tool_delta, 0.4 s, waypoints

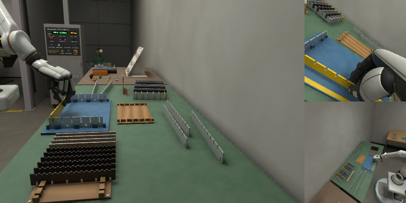R -390 273 969, 6 100 3, 99 -6 11, 0, tips 21 56 176, 33 76 177, 9 77 178, -14 61 79, -31 60 73. Base. Camera 344, 1 26 96, 100 -2 0

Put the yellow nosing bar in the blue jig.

R503500504t501516495i498491496m500492496r500500500l501500500 B500500500
